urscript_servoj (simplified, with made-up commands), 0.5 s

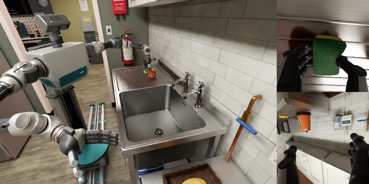R joints 62 71 -58 95 -152 28 145, 748 -483 504, 98 -3 -17, 3 100 0, 126, tips 0 -76 145, 23 74 147, 0 74 147, -23 74 147. L joints 98 85 -115 63 -81 75 -77, 441 724 298, 0 0 -100, 59 -81 0, 41, tips 0 36 145, 23 -24 147, 0 -23 147, -23 -23 147. Torso joints 716. Base. Camera 987 -669 886, -38 77 -51, 91 41 -6
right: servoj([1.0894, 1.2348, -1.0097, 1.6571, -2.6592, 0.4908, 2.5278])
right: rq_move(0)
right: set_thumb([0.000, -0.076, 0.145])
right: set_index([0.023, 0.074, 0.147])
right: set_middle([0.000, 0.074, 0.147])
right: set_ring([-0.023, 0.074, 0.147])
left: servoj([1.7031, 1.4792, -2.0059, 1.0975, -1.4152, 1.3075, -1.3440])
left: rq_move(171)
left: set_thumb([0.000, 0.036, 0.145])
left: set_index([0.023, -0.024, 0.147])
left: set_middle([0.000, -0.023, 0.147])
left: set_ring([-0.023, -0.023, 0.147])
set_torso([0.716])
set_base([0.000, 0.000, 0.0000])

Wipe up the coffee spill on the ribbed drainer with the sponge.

right: servoj([1.0900, 1.2349, -1.0092, 1.6590, -2.6593, 0.4931, 2.5277])
right: set_thumb([0.000, -0.077, 0.144])
left: servoj([1.6930, 1.5002, -1.9996, 1.0615, -1.4069, 1.3094, -1.4028])
left: rq_move(206)
left: set_thumb([0.000, 0.027, 0.144])
left: set_index([0.023, -0.019, 0.146])
left: set_middle([0.000, -0.019, 0.146])
left: set_ring([-0.023, -0.019, 0.146])
